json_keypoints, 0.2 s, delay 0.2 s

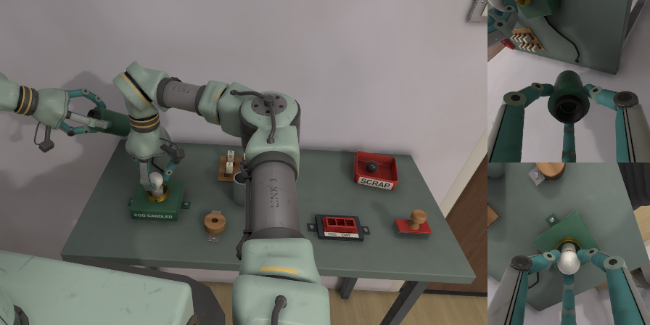R 507 88 87, 0 0 -100, -56 83 0, 29, tips 0 -22 146, 20 11 146, -19 11 146. L 607 259 163, 59 -57 -57, -17 61 -77, 52, tips 0 34 146, 30 -17 146, -29 -16 146. Camera -43 -192 641, 76 10 -64, 16 -99 4
{"right": {"points": [507.6, 88.7, 207.5, 520.6, 67.9, 87.5, 493.5, 108.4, 87.5], "thumb": [0.0, -22.3, 146.2], "index": [19.6, 11.1, 146.0], "middle": [-19.3, 10.9, 145.9]}, "left": {"points": [535.6, 326.7, 231.8, 600.8, 280.8, 135.2, 612.8, 237.0, 190.8], "thumb": [0.0, 34.0, 146.3], "index": [29.7, -17.0, 146.1], "middle": [-29.3, -16.2, 145.8]}}

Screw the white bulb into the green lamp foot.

{"right": {"points": [506.9, 88.4, 209.1, 510.2, 71.4, 89.1, 503.0, 104.3, 89.0], "thumb": [0.0, -7.0, 139.3], "index": [0.4, 1.6, 136.0], "middle": [-0.2, -1.8, 134.9]}, "left": {"points": [535.1, 327.0, 232.1, 601.6, 276.6, 141.3, 611.1, 241.8, 185.5], "thumb": [1.0, 8.7, 137.1], "index": [-2.1, 2.1, 129.2], "middle": [-1.8, 0.4, 131.8]}}
